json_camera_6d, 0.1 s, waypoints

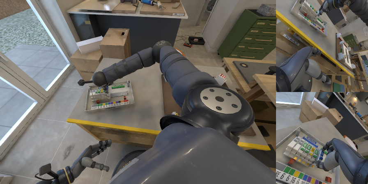R -214 -22 701, -1 61 79, -18 -78 60, 26, tips 14 19 124, 15 73 125, 6 45 63, -10 42 56, -22 42 51. L -133 271 447, 98 3 20, 16 46 -87, 96, tips 15 12 123, 21 -106 124, 4 -106 125, -13 -107 122, -28 -104 102. Base. Head -43 53. Camera 635, 0 -61 -80
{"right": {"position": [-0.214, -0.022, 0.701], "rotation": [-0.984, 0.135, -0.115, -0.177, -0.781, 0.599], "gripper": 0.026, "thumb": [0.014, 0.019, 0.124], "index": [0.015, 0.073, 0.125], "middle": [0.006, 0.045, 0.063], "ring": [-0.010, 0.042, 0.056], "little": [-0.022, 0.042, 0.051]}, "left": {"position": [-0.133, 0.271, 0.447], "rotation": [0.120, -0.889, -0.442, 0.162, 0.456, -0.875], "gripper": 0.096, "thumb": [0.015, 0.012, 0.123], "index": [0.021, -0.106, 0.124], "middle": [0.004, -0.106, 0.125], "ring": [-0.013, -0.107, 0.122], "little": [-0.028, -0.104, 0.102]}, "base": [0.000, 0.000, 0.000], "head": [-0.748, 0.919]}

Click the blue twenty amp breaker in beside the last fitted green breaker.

{"right": {"position": [-0.214, -0.019, 0.706], "rotation": [-0.983, 0.141, -0.119, -0.185, -0.785, 0.591], "gripper": 0.011, "thumb": [0.016, 0.033, 0.121], "index": [0.016, 0.059, 0.122], "middle": [0.007, 0.045, 0.063], "ring": [-0.010, 0.042, 0.057], "little": [-0.021, 0.041, 0.051]}, "left": {"position": [-0.132, 0.271, 0.447], "rotation": [0.121, -0.889, -0.442, 0.162, 0.457, -0.875], "gripper": 0.096, "thumb": [0.015, 0.012, 0.123], "index": [0.021, -0.106, 0.124], "middle": [0.004, -0.106, 0.125], "ring": [-0.013, -0.107, 0.122], "little": [-0.028, -0.104, 0.102]}, "base": [0.000, 0.000, -0.001], "head": [-0.747, 0.919]}
